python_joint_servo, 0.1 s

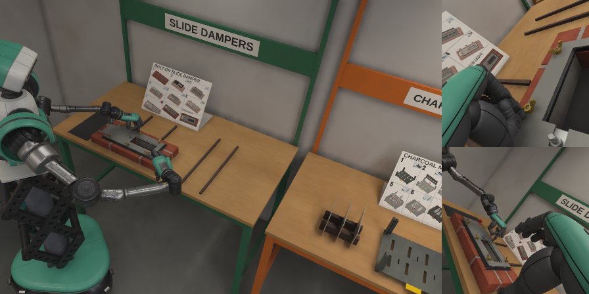R joints 48 54 -42 57 -39 95 85, 474 -301 239, -1 65 -76, 0 76 65, 96, tips 15 -8 124, 21 102 125, 4 103 125, -13 103 121, -27 98 105. L joints 12 32 -25 97 22 -37 19, 547 172 70, 30 -16 -94, -93 19 -32, 0, tips 21 -43 80, 18 -42 122, 6 -44 75, -10 -40 66, -22 -39 59. Torso joints 350. Base. Camera 120 -1430 1397, 39 64 -66, 88 -46 8
right.servo_j([0.840, 0.942, -0.729, 1.002, -0.677, 1.665, 1.475])
right.gripper.move(0.096)
right.move_thumb(0.015, -0.008, 0.124)
right.move_index(0.021, 0.102, 0.125)
right.move_middle(0.004, 0.103, 0.125)
right.move_ring(-0.013, 0.103, 0.121)
right.move_little(-0.027, 0.098, 0.105)
left.servo_j([0.216, 0.552, -0.438, 1.695, 0.390, -0.653, 0.338])
left.gripper.move(0.000)
left.move_thumb(0.021, -0.043, 0.080)
left.move_index(0.018, -0.042, 0.122)
left.move_middle(0.006, -0.044, 0.075)
left.move_ring(-0.010, -0.040, 0.066)
left.move_little(-0.022, -0.039, 0.059)
torso.move(0.350)
base.move(0.000, 0.000, 0.000)

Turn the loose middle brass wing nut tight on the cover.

right.servo_j([0.840, 0.942, -0.729, 1.001, -0.677, 1.666, 1.475])
right.move_middle(0.004, 0.104, 0.125)
right.move_ring(-0.012, 0.104, 0.122)
right.move_little(-0.028, 0.102, 0.103)
left.servo_j([0.229, 0.550, -0.440, 1.679, 0.397, -0.648, 0.332])
left.move_thumb(0.021, -0.044, 0.080)
left.move_index(0.017, -0.047, 0.124)
